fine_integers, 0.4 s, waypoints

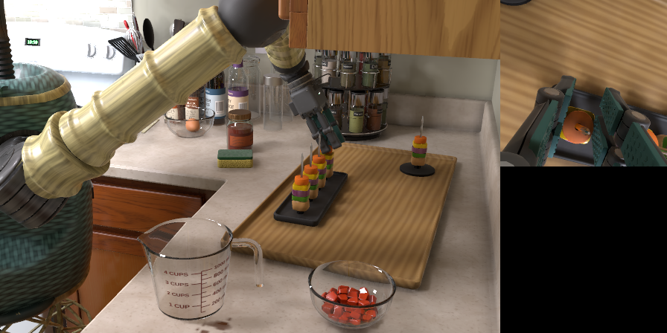R 764 -102 1032, 37 -34 -86, -67 -74 0, 28. Base. Camera 76 -1314 1490, 34 87 -36, 93 -37 0
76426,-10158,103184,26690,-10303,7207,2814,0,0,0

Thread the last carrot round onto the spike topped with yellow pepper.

76469,-10214,103034,26695,-10315,7198,4343,26,3,2
